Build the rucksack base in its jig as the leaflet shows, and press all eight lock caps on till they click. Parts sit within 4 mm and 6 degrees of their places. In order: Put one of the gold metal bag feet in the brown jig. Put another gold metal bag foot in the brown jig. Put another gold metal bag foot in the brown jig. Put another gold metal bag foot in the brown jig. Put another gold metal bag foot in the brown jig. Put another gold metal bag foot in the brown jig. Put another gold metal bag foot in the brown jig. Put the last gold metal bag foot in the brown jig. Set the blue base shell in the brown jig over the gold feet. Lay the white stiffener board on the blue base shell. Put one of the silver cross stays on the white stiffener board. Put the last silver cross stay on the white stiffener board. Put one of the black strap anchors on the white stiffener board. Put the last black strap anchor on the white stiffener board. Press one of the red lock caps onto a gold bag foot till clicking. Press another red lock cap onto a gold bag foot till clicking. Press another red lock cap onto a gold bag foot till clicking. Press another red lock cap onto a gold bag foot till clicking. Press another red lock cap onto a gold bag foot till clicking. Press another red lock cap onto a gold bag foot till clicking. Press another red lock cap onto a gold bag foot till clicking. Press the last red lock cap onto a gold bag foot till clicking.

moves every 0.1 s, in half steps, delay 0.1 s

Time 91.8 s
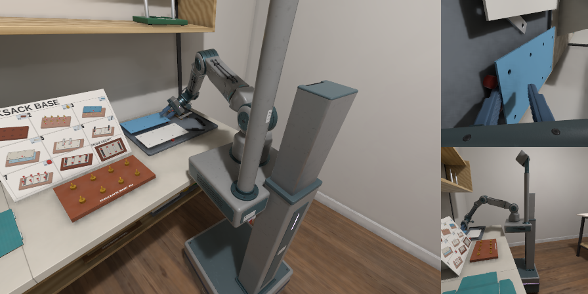C535 R425638528430553452463416461021e489549494

hold
hold
hold
R502494500500500502500
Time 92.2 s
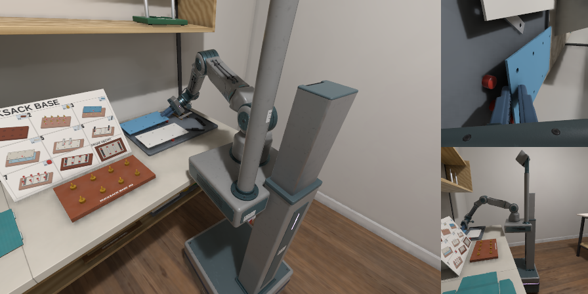C535 R425638528429551452464415463010e490549495

R502478500493500508500
R502464502487500515500
R500456502480500521500
R502456502476500524500
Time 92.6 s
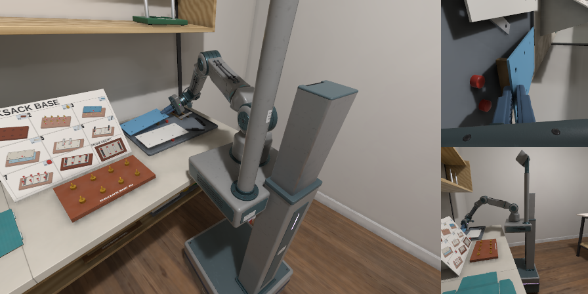C535 R425632527425540448472409471005e492550497

R502458502476500524500
R502468502481500519500
R500480500
hold
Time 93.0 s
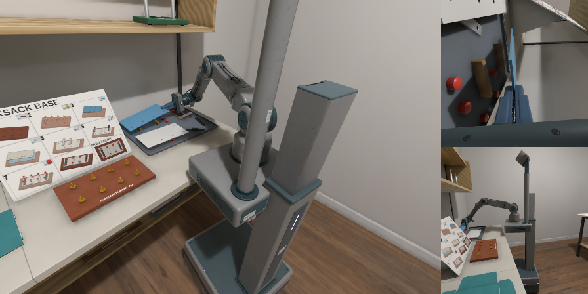C535 R425624528420520443486402485002e497554501

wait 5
R502500500
hold
hold
hold
R502476496
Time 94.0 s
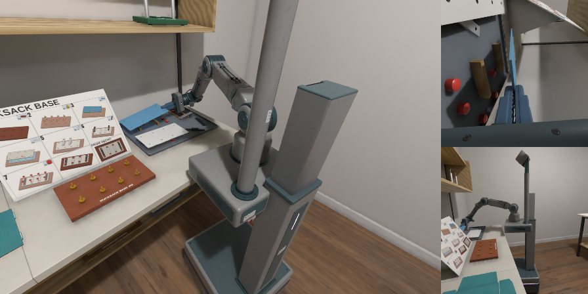C535 R425625528420520443486402485002e497554501

R509456491
R531456468500500502500
R556474446498498502500
R569484433
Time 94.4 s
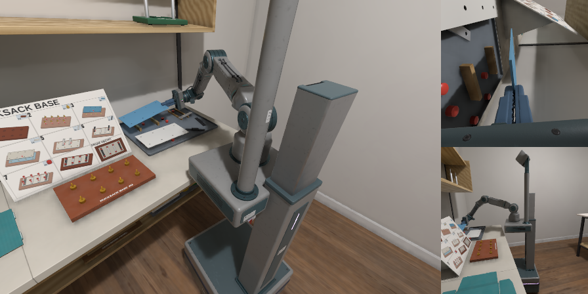C535 R427618525420520443486402485002e499547499

R572488429498498502500
R570486427
R568482427498498502500
R564478425498498502500
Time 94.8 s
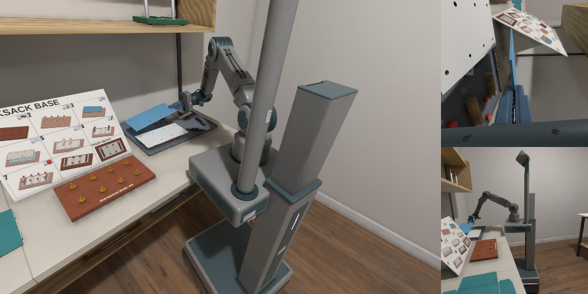C535 R441616511420518443487402486002e504533495

R556476418498498502500
R543476413498498502500
R531476408498498502500e505454466
R515482403498498502500
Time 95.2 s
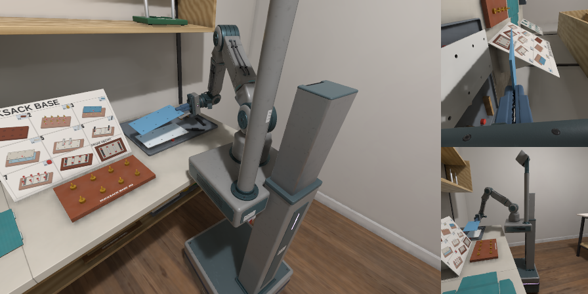C535 R453611494420517442488402487002e509522490

R500488400498498502500
R488494401
R479498402498498502500
R471502404
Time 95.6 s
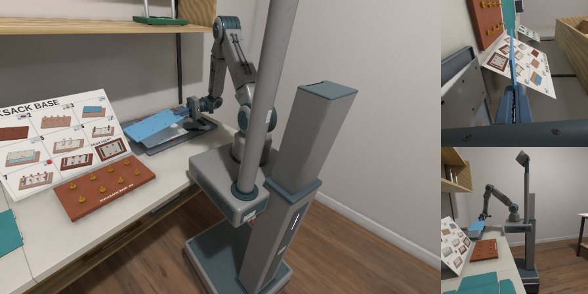C535 R453608474420516442489401488002e507515484

R467506405498498502500
R465510407498498502500
R463512409498498502500
R459514411498498502500e449516482
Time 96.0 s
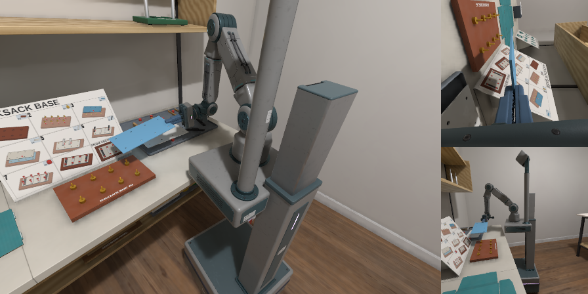C535 R447609454421514441490401489002e501514480

R457516412498498502500
R455518412
R454520414498500502500
R454520414
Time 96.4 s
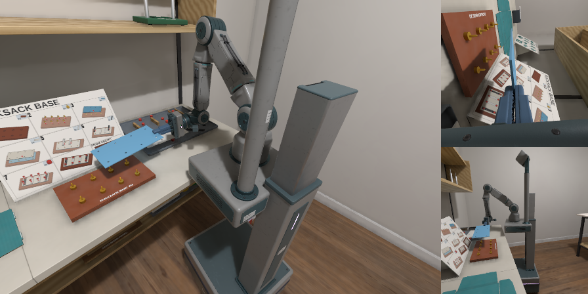C535 R437613436421513440492401490002e491518476

R454522416498498502500
R456526420498498502500
R461530431
R473536454
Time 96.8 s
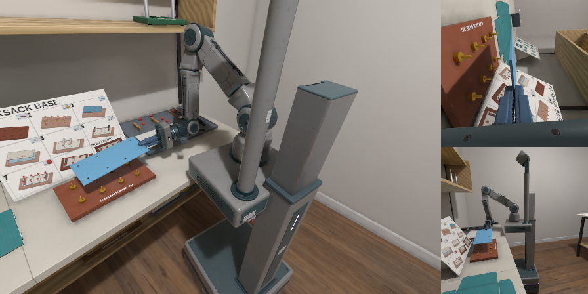C535 R427618418422511439493401491002e479526472

R486536477
R497524492
R500510498
hold
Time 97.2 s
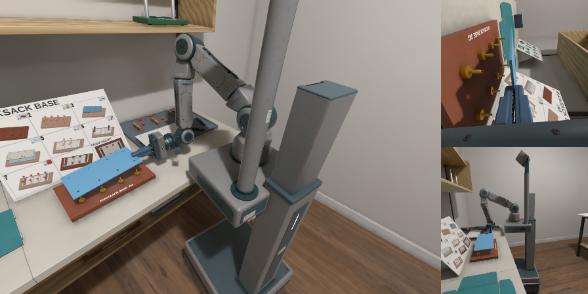C535 R423625412422511439493401492002e472534471

hold
hold
hold
R500508500
R500516502
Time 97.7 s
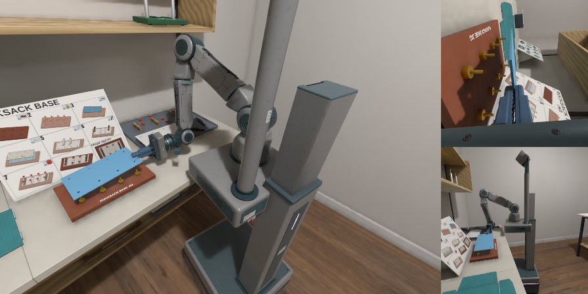C535 R424625412422511439493401491002e472534471

R500520502
R500518502
R500518500
R500518500
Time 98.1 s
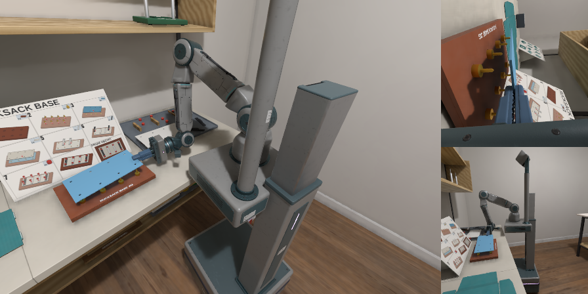C535 R424629412422511439493401492002e471538472

R500516500
R502514500
R502510500
hold
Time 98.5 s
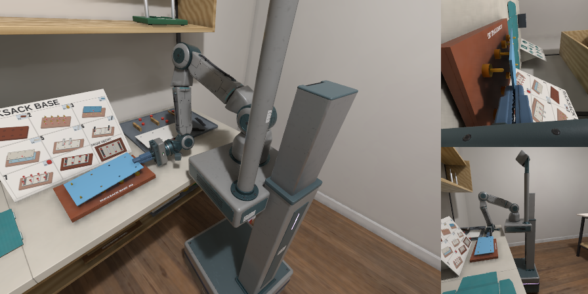C535 R424632412422511439493401492002e469541473

hold
R500498500
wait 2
R500500500500500500515
hold
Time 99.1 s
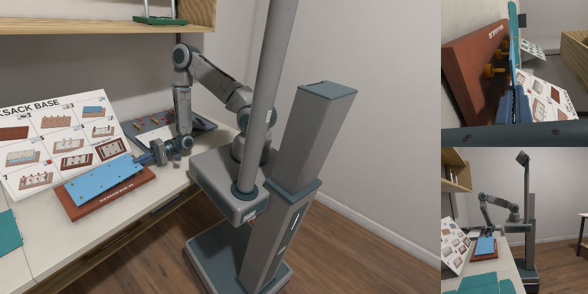C535 R424633412422511439493401491002e469542473

hold
hold
R500500500500500500515
hold
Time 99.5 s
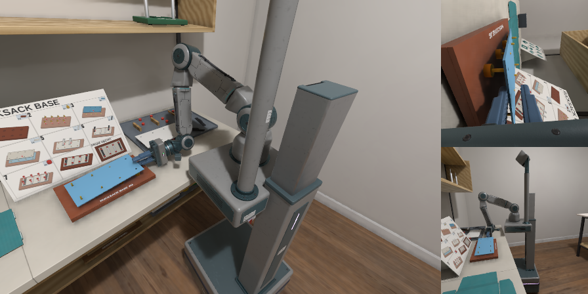C535 R424633412422511439493401491030e469542473

hold
hold
R500498500498500500515
hold
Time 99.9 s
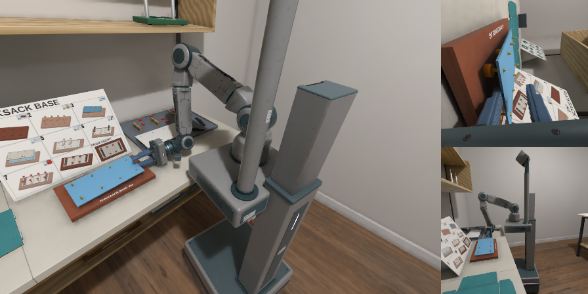C535 R424633412422511439493401491045e469542473

hold
R500500500
R504500502
R510500507
R515498511
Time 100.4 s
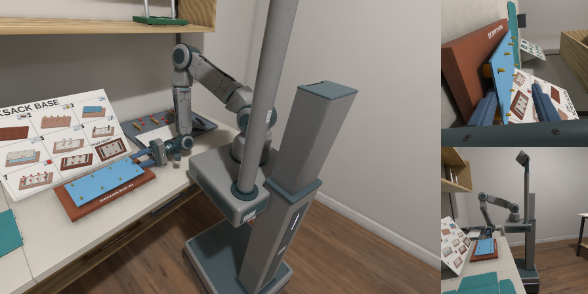C535 R424633412422511439493401492047e469542473

R517498515
R519496515e506494502
R519494515e508492505
R515494511
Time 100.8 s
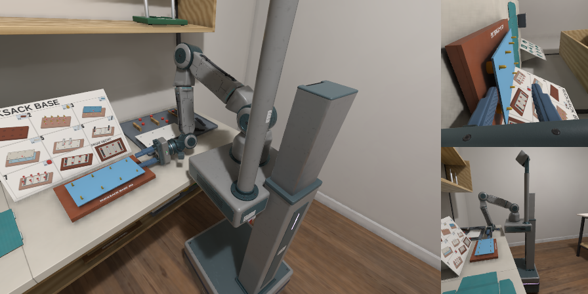C535 R427632415422511439493401492047e471541475

hold
R504500502
hold
R500500500
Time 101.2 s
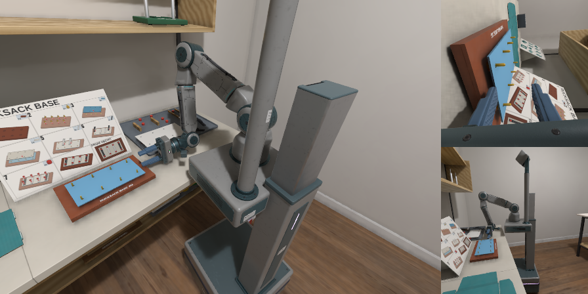C535 R429631416422511439492401492047e472541476

R500486500
R500462500
R503436510502500500497
R508414527
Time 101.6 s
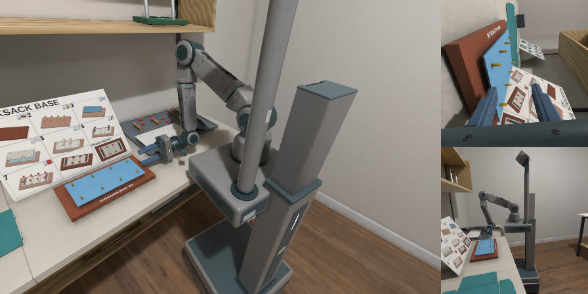C535 R429628417422511439492401492047e473537475

R518428558504496496495
R527468594507494492500
R533504621507494490494
R534516629507494490500e542492529
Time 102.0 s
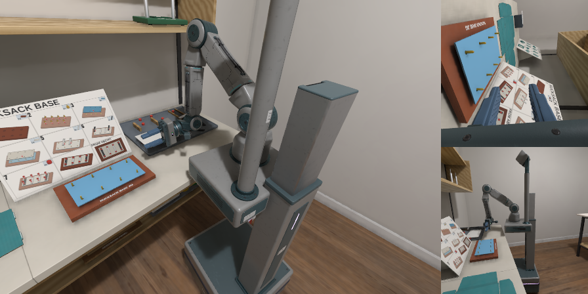C535 R433615428423515438490401489039e486520473

R536516627507494490494e536498527
R536516627509494491500e532504527
R536518627509496491496e528510528
R534516627509496491500e522516528
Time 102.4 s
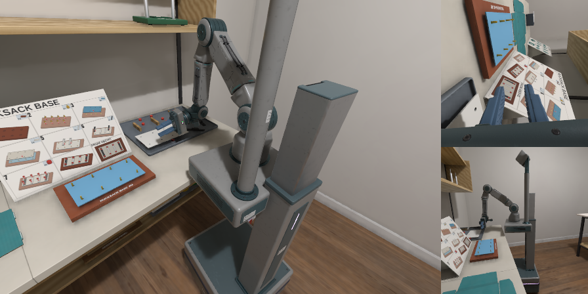C535 R440619454427523436484403483027e494519479

R534516627507494490497
R534516627507494490500
R536518629509494493500
R536516627509496493500
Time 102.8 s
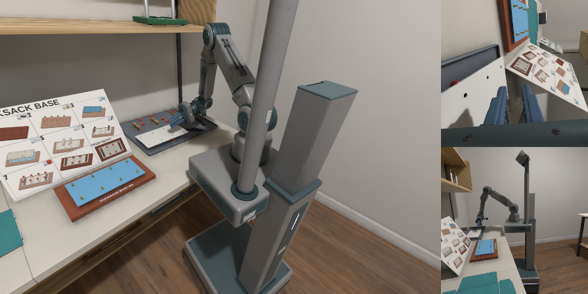C535 R448622481432532434478405477020e499523486

R531520615507496492500
R527528594507496492500
R517538564504498494500
R509542535
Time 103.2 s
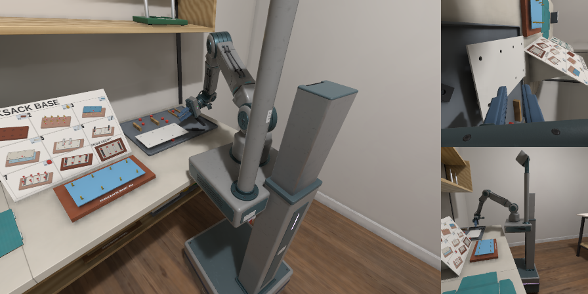C535 R455626504436539434473408472020e502532493

R503536512
hold
hold
hold
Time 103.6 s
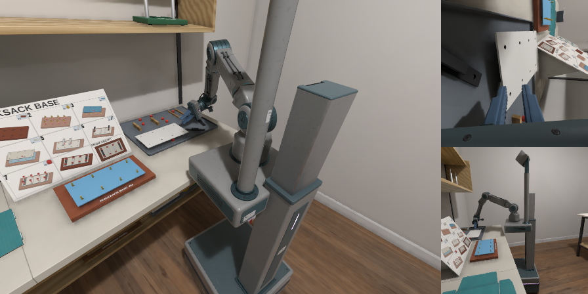C535 R457633509436540434472408471020e502538497

hold
R494512496502500500500
R491522489502500498500
R487526485
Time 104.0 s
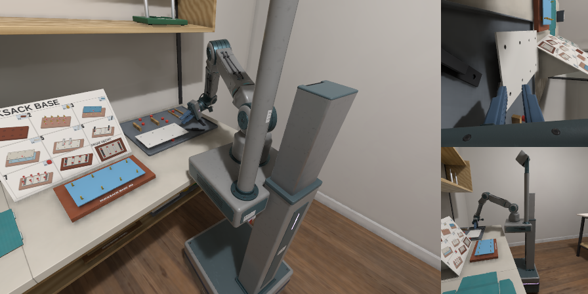C535 R456634509436541434472409470020e501538497

R487520485
R487516485
R485512485
R485508485
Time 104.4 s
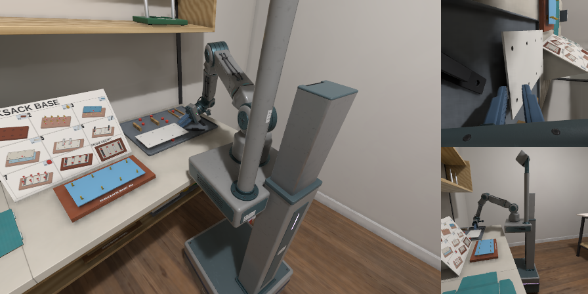C535 R454638506437541435472409470020e499540497

R489506487
R494504494
hold
hold
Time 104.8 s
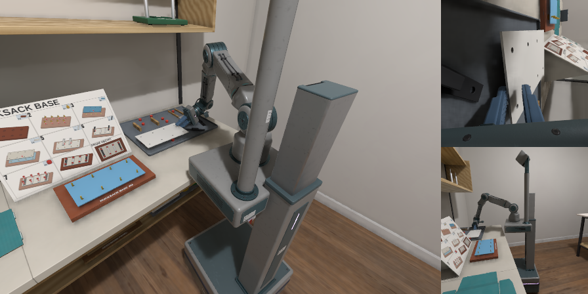C535 R451640503437541435471409470020e498541496

R500500500500502500480
hold
hold
hold
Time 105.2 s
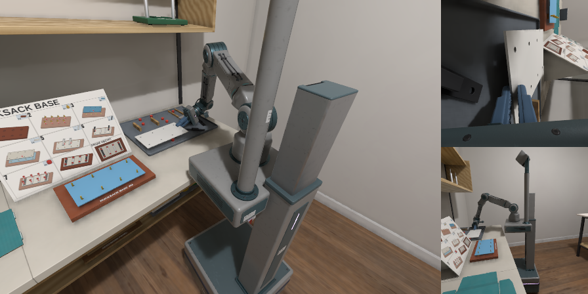C535 R451639503436541435472409471008e498541496

R500496502500500500500
R500482502498500504500
R500468502491500509500
R502460502487500513500
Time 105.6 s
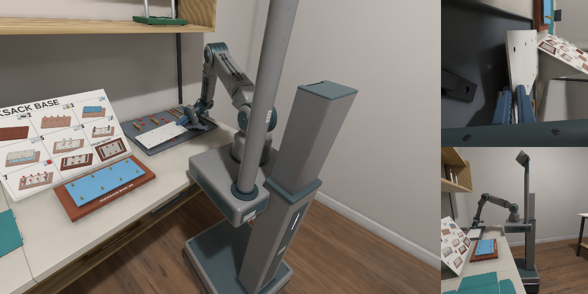C535 R451637503435536433475407474006e499541497

R502462502487500513500
R502466502487500513500
R502476500489500509500
R500486500
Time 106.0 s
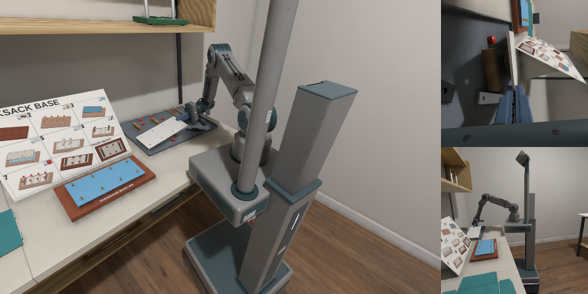C535 R451629503432522430485402484002e503542499

hold
R500498500
R500498500500500502500
hold
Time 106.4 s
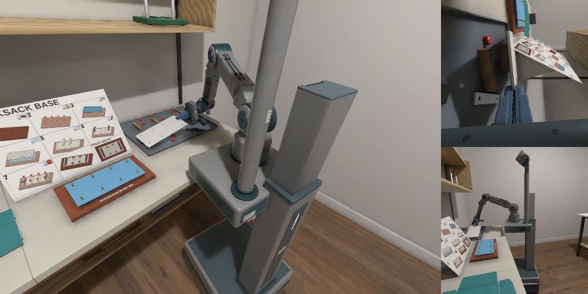C535 R451628503432521430486402485002e503542499

hold
R500474498
R503450492
R513446465e500444472
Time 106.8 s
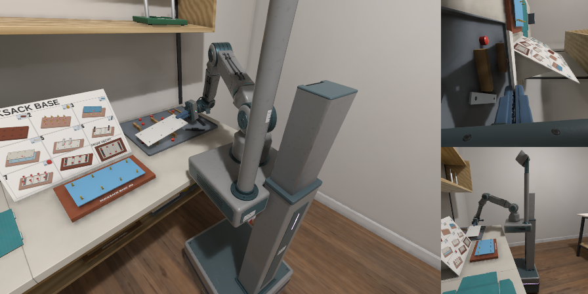C535 R451625503431520430486402485002e504541499

R521460435498498502500
R517480411496498502500
R510494400496498502500
R496502395496496502500
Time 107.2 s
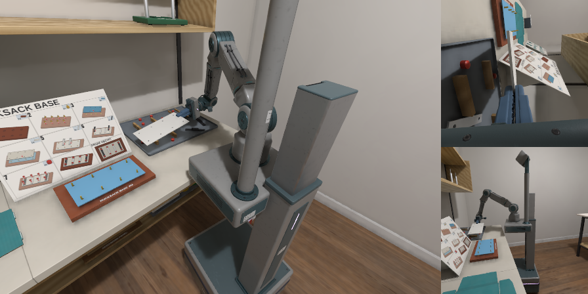C535 R454618489431519430487402486002e504529493

R484502396
R472500400498498502500
R461498403498498504500
R455498408496498504500
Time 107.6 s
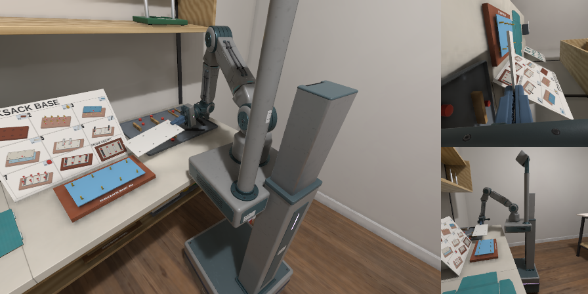C535 R450618468432517428489401487002e500525488

R449500410
R447500412498498502500e456498471
R445498412498498502500
R445500412496498502500
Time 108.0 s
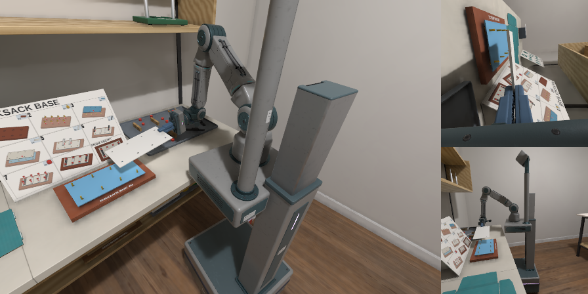C535 R439618450433515427491401489002e493524483

R445502412
R445502412498500502500
R447502412498500504500
R452508414
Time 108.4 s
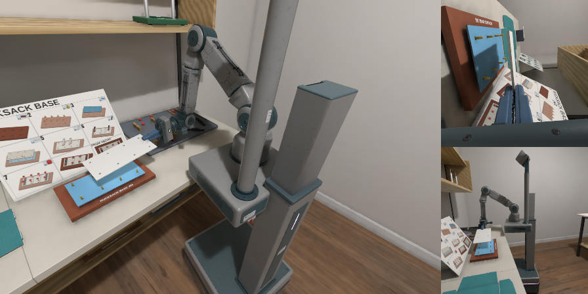C535 R427619431433513427491401490002e484525477

R458514423498500502500
R470526444
R484534471498500502500
R495526492
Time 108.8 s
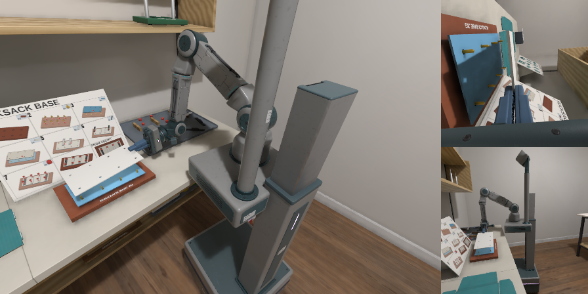C535 R419623417433511426493401491002e476530472

hold
hold
hold
hold
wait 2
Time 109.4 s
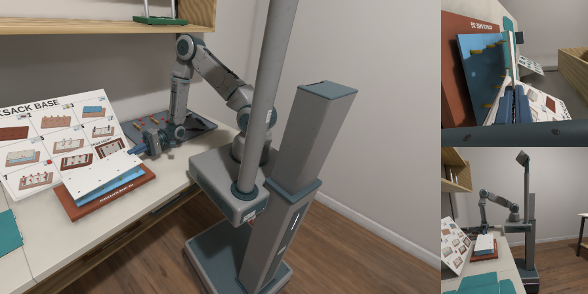C535 R418625417433511426493401492002e474534473

R500498500
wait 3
R500506500500500498500
R500512498e490504493
R500516498500500498500
R500516498
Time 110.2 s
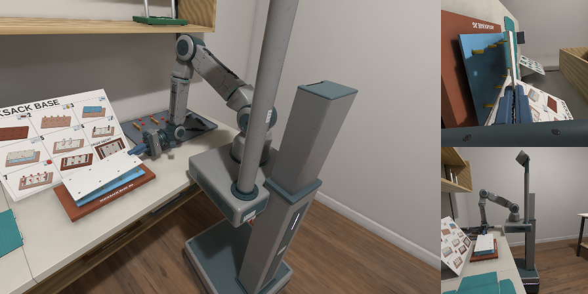C535 R418627417433512426492401491002e473534472

R500514498
R502514500
R500512500
R500510500
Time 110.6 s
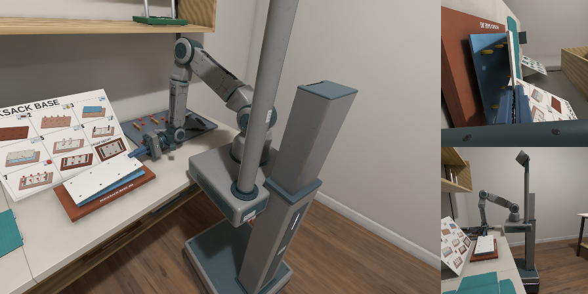C535 R418630416433512426492401491002e471537472

R500506500
hold
hold
hold
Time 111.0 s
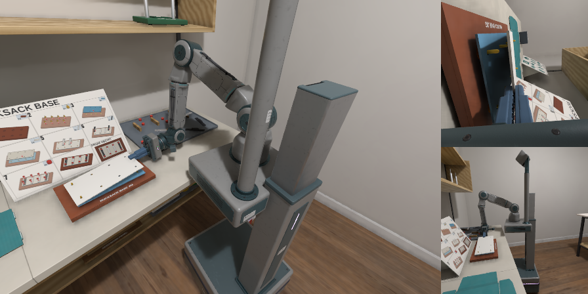C535 R418631416433512426492401491002e471539473

R500498500500500500518
hold
hold
hold
R500500500500500500518
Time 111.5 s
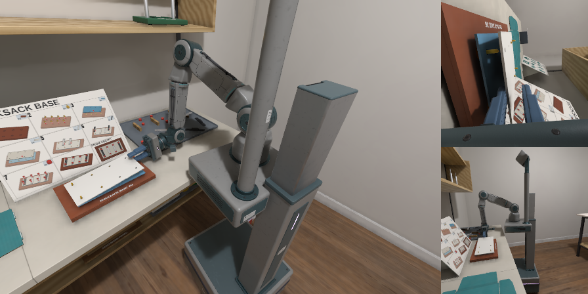C535 R418631416433512426491401491020e471538473

hold
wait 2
R504500502
R507500509
R513498515
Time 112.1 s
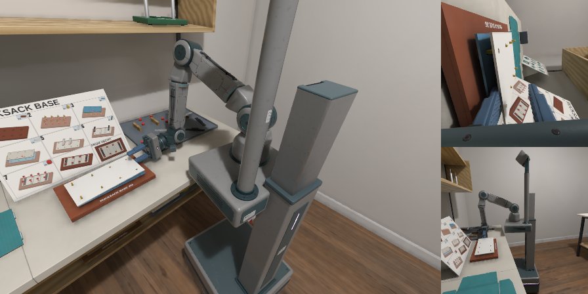C535 R419631416433512426491401491038e471538473

R515496517
R517496517
R517496517
R515496515
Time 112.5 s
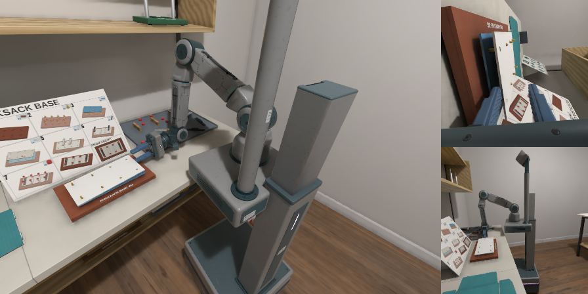C535 R421631419433512426491401491038e473537475

hold
hold
hold
hold
